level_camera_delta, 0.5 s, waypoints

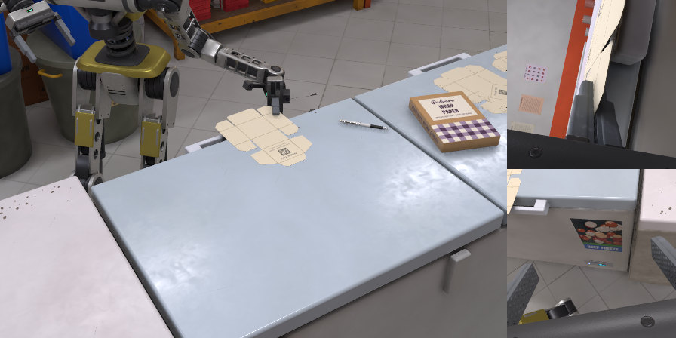R -534 793 1532, 57 66 -49, -65 0 -76, 110. L 54 1043 1596, 0 0 -100, 1 100 0, 0. Camera 1044, -1 62 79, 100 1 0

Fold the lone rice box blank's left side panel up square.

L497490496516501474502
